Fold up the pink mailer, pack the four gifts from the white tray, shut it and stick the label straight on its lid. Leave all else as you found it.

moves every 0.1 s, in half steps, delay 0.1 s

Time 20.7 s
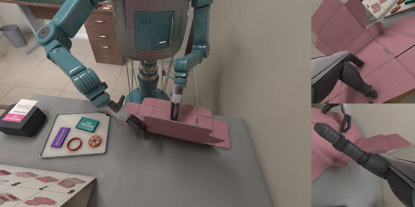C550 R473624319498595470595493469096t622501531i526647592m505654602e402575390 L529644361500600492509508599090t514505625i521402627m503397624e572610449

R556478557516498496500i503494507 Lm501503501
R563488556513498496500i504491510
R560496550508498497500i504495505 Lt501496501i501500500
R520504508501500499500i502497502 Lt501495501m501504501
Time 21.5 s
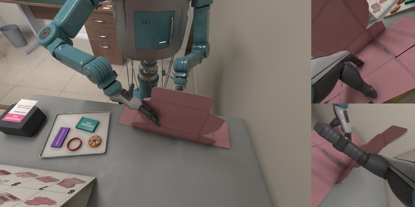C550 R481620326500597477595493470096t622501531i528642598m505654602e404575389 L529644361499600492509508599090t514505625i521402626m503397624e572610449

R458572431490516496500i499502498 Lt501497501i500499500m501503502
R470590445500520489500i503497504 Li500498500
R480598461508522480500i504496506 L503522506
R490574476507516484500i502497504 L507490501508504500500t501496501i501500500m501504501
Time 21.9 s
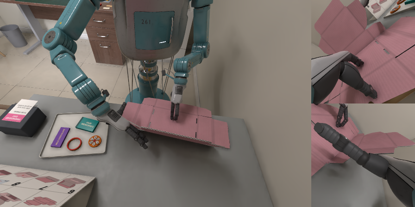C550 R472634312501596472592488462096t622501531i524647592m505654602e408579389 L529644361499600492509508599091t514505625i520401626m503397624e572610449

R496534490503508494500i501498503 L516450496t501494501i500501500
L542440471503508500500t500494501i500502501m501504501
R499500501 L573466451503514500500t500506499i500496499m500498500
L591492438504518499500
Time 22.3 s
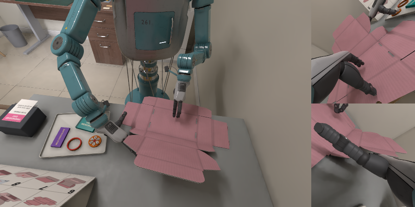C550 R471643309505597475587484454096t622501531i527643597m505654602e412583390 L533637360499600494513506599081t515499626i521404627m504401626e575608445

R501500499i500500499 L468506522499494501500t500508498
hold
Ri500501499
hold
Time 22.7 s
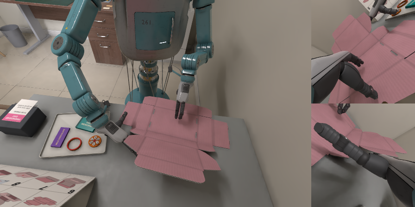C550 R471643309505597475587484454096t622501531i527643597m505654602e412583390 L533637360499600495513505599093t515507624i521399626m504399625e576608445

hold
R501502501 L527498481501506499500
R501504501501500499500 L559496460504512499500
L584498443504516499500
